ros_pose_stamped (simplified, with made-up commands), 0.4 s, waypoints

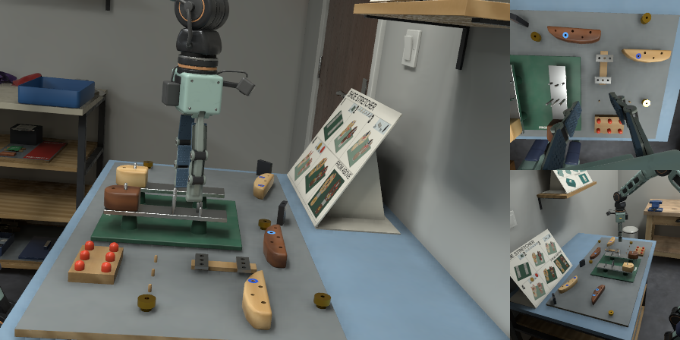R 572 -207 951, 0 0 -100, 37 -93 0, 65. Base. Camera 664 -1158 1229, 2 97 -25, 99 1 10
pose: {position: {x: 0.5724, y: -0.2071, z: 0.9515}, orientation: {x: 0.982, y: 0.189, z: 0.000, w: 0.002}}
gripper: {position: 0.0654}
base: {forward: 0.0000, left: 0.0000, turn_left: 0.000}

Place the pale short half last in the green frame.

pose: {position: {x: 0.5723, y: -0.2069, z: 0.9516}, orientation: {x: 0.982, y: 0.189, z: 0.000, w: 0.001}}
base: {forward: 0.0185, left: -0.0473, turn_left: 0.057}
